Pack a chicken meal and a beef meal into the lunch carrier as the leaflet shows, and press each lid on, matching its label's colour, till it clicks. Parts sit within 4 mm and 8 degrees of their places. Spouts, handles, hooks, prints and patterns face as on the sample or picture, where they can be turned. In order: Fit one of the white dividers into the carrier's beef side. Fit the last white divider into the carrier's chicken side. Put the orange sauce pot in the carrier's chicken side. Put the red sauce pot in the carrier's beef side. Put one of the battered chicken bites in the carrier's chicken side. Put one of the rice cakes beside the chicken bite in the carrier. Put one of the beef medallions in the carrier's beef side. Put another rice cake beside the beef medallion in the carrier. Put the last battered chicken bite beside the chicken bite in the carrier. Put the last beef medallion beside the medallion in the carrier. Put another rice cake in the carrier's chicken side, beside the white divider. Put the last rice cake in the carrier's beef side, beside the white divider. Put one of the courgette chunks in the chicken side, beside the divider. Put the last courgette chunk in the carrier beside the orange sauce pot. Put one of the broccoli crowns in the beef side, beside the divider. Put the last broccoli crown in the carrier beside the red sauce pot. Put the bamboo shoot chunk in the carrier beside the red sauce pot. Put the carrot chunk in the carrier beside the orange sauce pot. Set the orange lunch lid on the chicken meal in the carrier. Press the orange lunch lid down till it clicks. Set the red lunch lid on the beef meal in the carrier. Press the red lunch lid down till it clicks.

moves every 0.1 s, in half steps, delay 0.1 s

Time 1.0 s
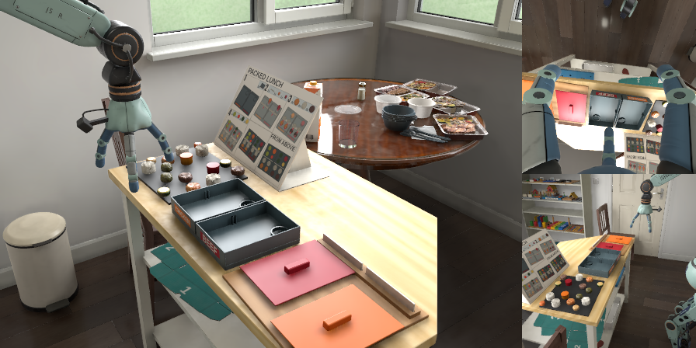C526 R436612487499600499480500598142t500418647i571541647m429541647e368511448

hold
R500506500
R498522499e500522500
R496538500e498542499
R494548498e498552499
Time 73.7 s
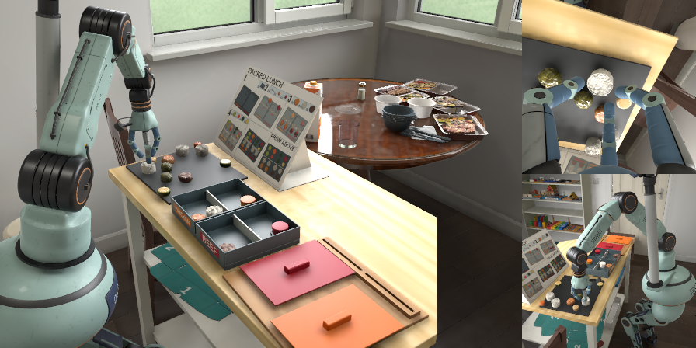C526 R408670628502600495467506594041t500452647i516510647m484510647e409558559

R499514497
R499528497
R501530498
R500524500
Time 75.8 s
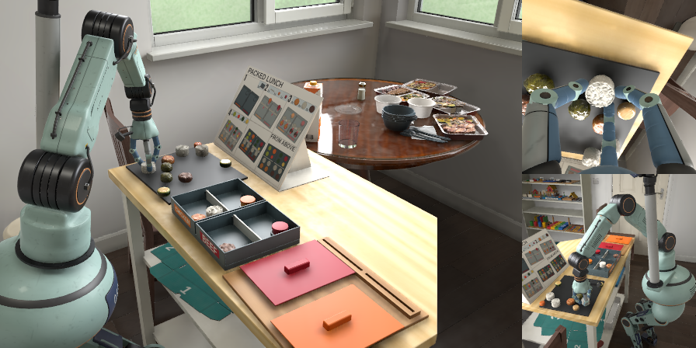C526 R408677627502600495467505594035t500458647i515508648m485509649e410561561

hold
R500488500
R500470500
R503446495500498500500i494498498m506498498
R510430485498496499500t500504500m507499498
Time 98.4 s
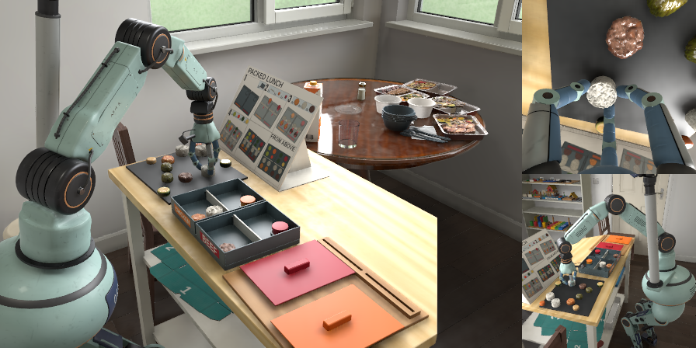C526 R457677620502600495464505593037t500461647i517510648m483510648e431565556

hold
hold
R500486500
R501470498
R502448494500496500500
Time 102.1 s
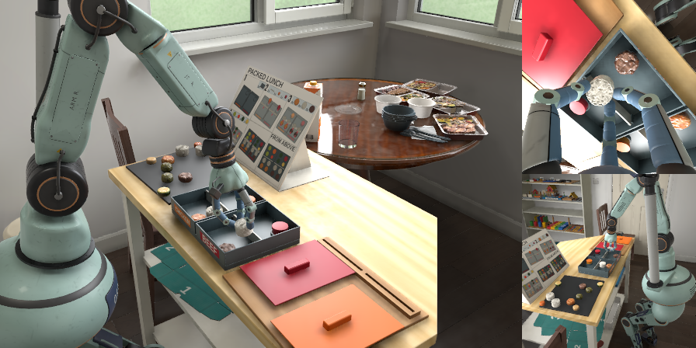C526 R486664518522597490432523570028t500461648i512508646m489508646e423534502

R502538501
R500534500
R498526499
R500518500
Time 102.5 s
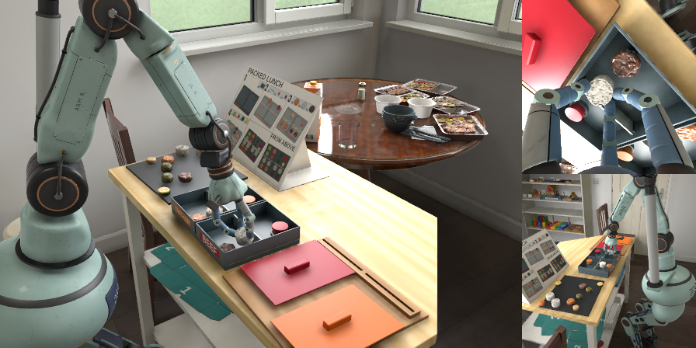C526 R486671518524597491434523571028t500461648i512507646m489508646e429537504

R500512500
R500508500
hold
hold
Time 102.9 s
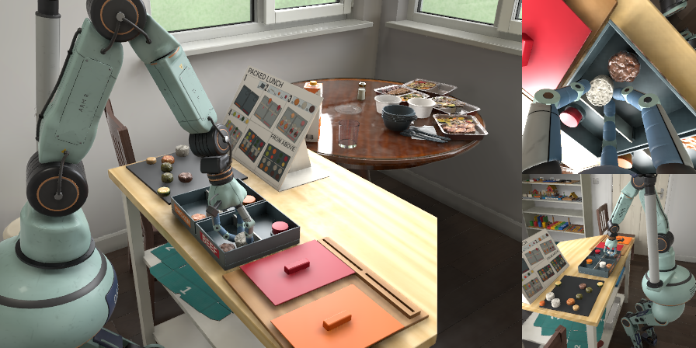C526 R486674518524597491434523571028t500461648i512507646m489507646e432538505

hold
Rt500494500i502501500m498501500
Rt500493500
Rt500493500
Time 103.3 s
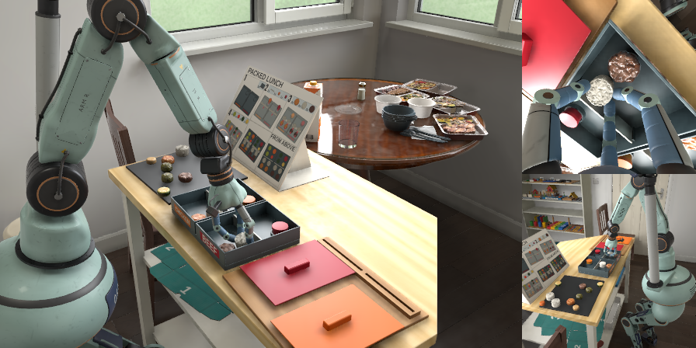C526 R486674518524597491434523571029t500460648i512507646m489508646e432538505

Rt500497500i502501500m497501500
Rt500501500i502501500
Ri502501500m497501500
Rt500503499i503501500m497501500
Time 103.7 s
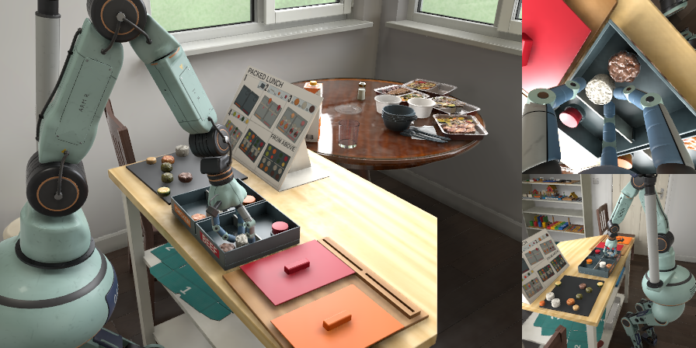C526 R486674518524597491434523571037t500455648i515509646m486509646e432538505

Ri503501500m497501500
Ri503502500m496502500
Ri503502500m496502501
hold
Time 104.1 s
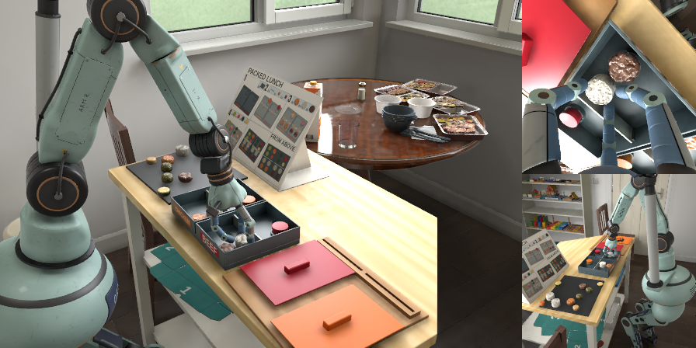C526 R486674518524597491434523571040t500457647i518510646m482510646e432538505

hold
R500486500
R500466500500502500500
R497444508502506501500
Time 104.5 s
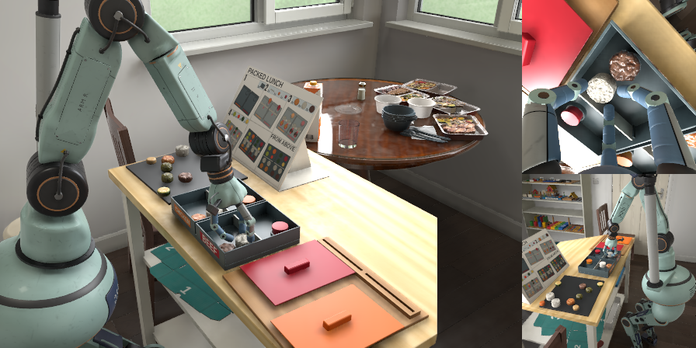C526 R486672518524597491434523571043t500457647i519511646m480511647e431537505

R490434522504510500500
R470452557506516502500
R453478591507520504500
R448492609507524504500
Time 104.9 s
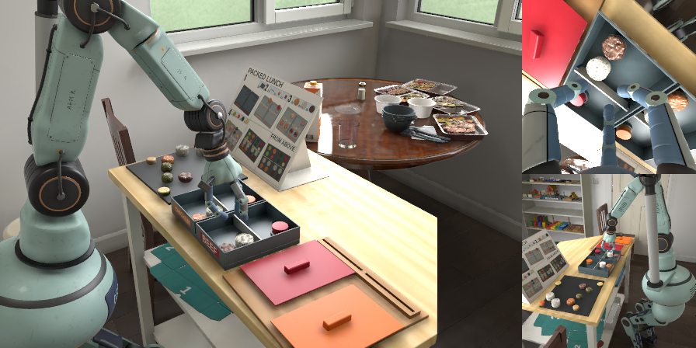C526 R481661527523597492441521578043t500457647i520511646m480511647e420533502

R446500610509528504500
R444502609509530504500
R446502610510532507500
R445502612510534507500
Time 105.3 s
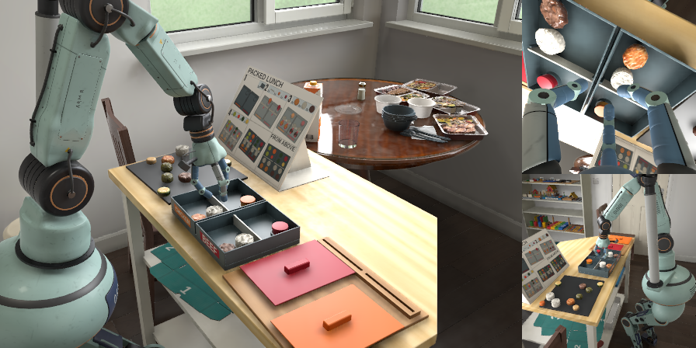C526 R470660550519598492459515590043t500457647i520511646m480511647e421534508

R446502610510536507500
R445500612510536507500
R446502610510536507500
R447502611508538505500
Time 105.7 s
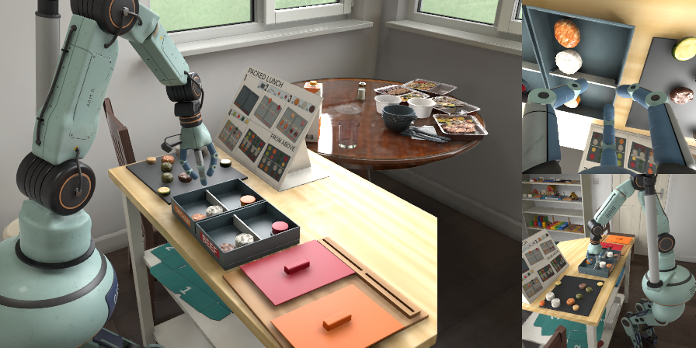C526 R457660574514599494484508598043t500457647i520511646m480511647e423537519

R447502611508538505500
R446502610508536505500
R446502610507536507500
R446502610507536507500
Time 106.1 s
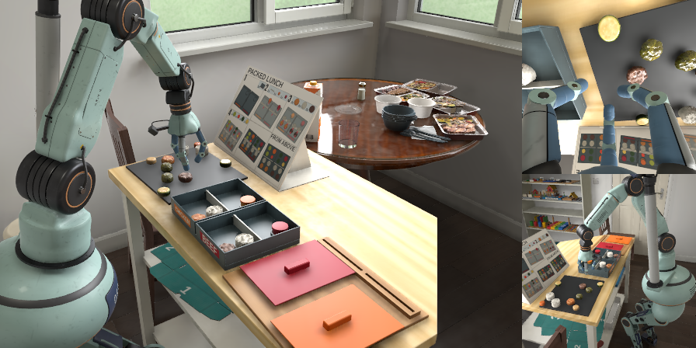C526 R445660599509600496511503599043t500457647i520511646m480511647e422543533

R448502609507534507500
R448502609506532506500
R446508610506532506500
R448518607504528505500
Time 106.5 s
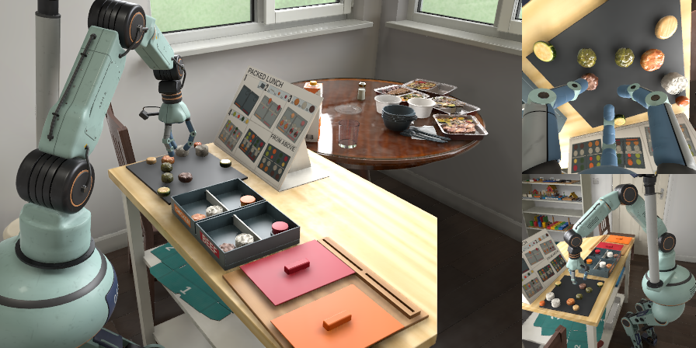C526 R433660623504600498536501593043t500457647i520511646m480511647e420552548

R453528596504524505500
R467540569505522503500
R482544539505518503500
R494530517503512502500
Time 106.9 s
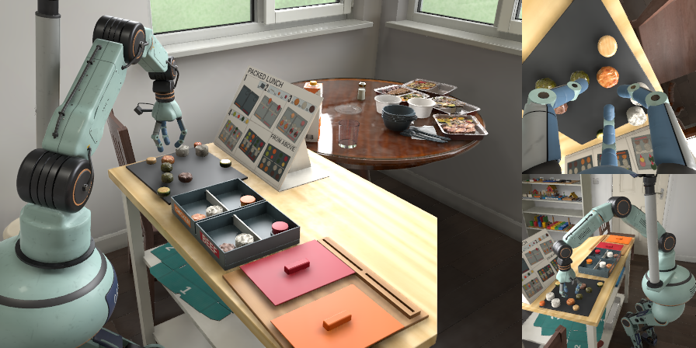C526 R424667640501600499553500585043t500457647i520511646m480511647e416564562

hold
hold
hold
R501516498
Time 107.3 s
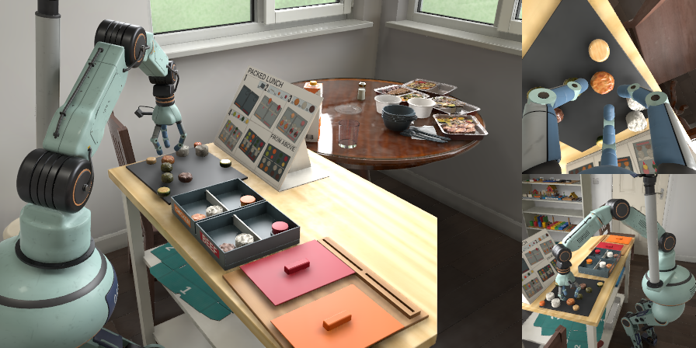C526 R424669642500600500556500583043t500457647i520511646m480511647e416567565

R503532499
R503536499
R501530498
R502520501
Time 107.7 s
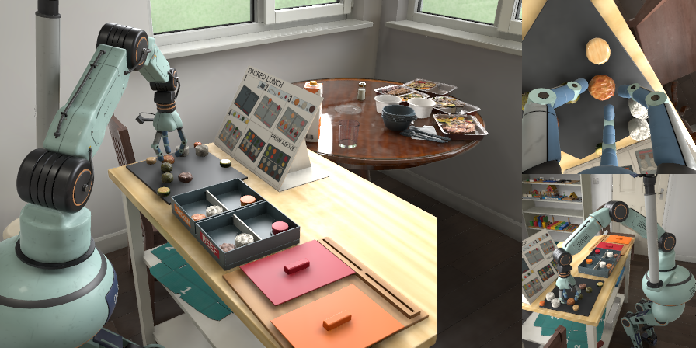C526 R424675642500600500556500583043t500457647i520511646m480511647e416569566

R502514504
hold
hold
hold
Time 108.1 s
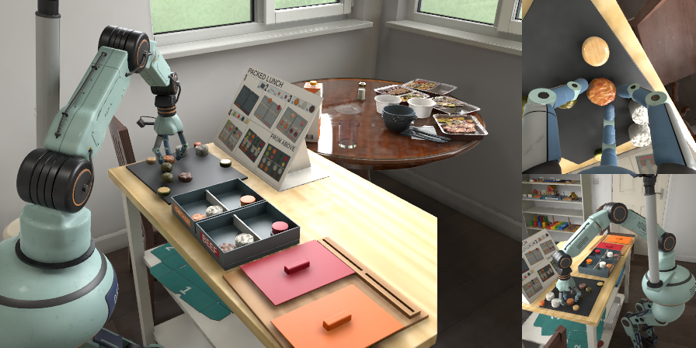C526 R424678642500600500556500583043t500457647i520511646m480511647e417571567

Ri496498501m504498501
hold
Ri496498501
Ri496497500m505497500
Ri495497499m505497499
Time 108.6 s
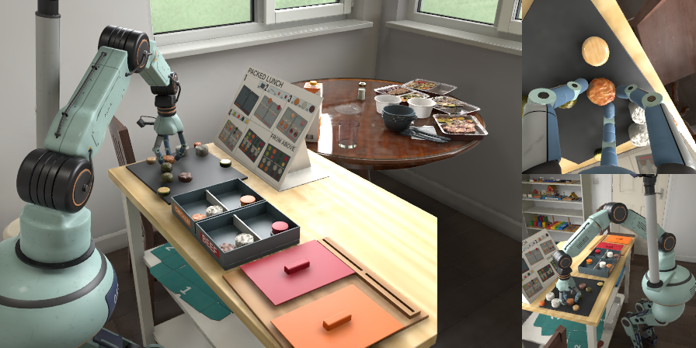C526 R424678642500600500556500583038t500457647i516510648m483510648e416571567

Ri495497499m505497499
Ri495497499m506496498
Rm506496498
Rt500503500i495497499m507496498
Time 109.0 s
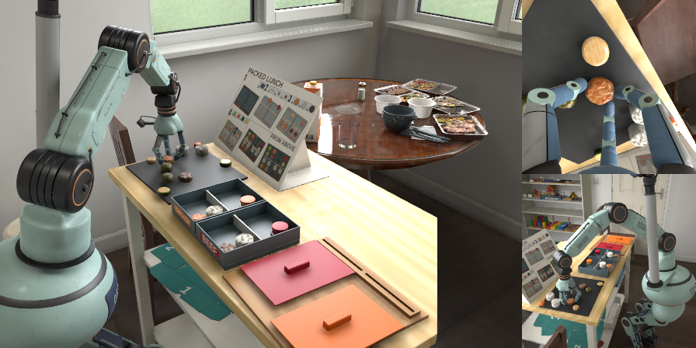C526 R424678642500600500556500583034t500456647i513508648m486508648e416571567

Rt500505500i494496498m507496497
Rt500506500i493496497m508495496
hold
R500498500
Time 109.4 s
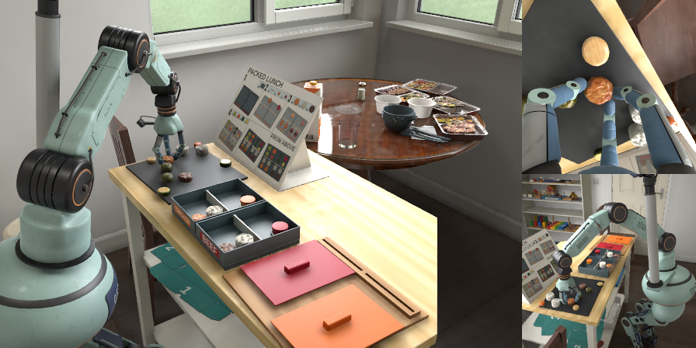C526 R424678642500600500556500583031t500455647i511507648m489507647e416571567

R500488500
R501472498
R503448495499508502500
R504430486498518503500
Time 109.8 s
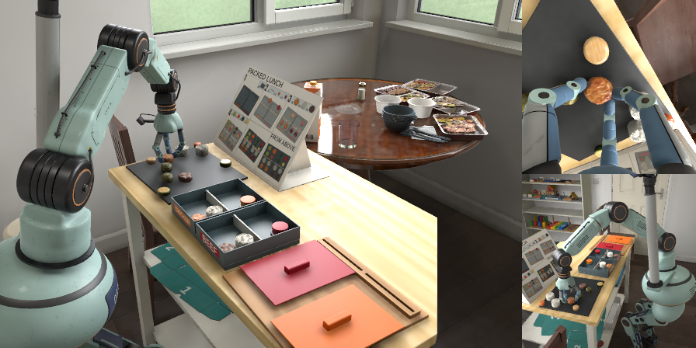C526 R425675642500600501556500583030t500455647i511506648m490507647e416569566

R514430457496528502500
R526440426495534504500
R533464405495538504500
R538486393493544503500
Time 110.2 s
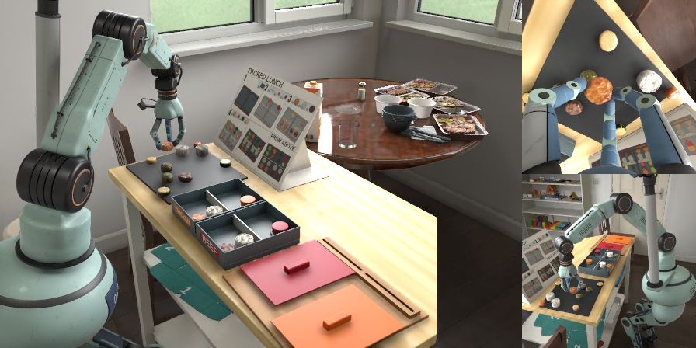C526 R428661633498600499571502571030t500455647i511506648m490507647e418559557

R537498391492546505500
R537500391492548505500
R537500391491550503500
R538500389489550502500
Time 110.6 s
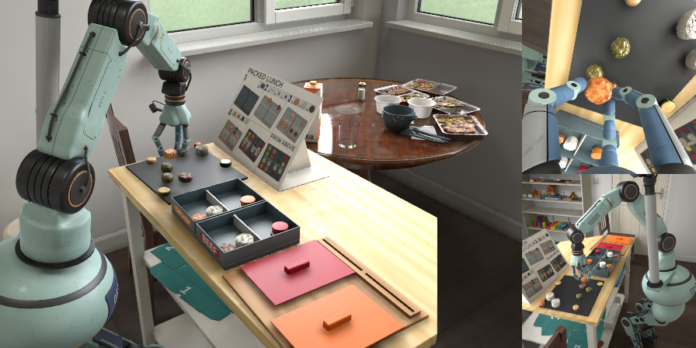C526 R436659609494600496590507542030t500455647i511506648m490507647e422548541

R538500389489550502500
R537500391489550502500
R539502392489548502500
R540502390488546500500
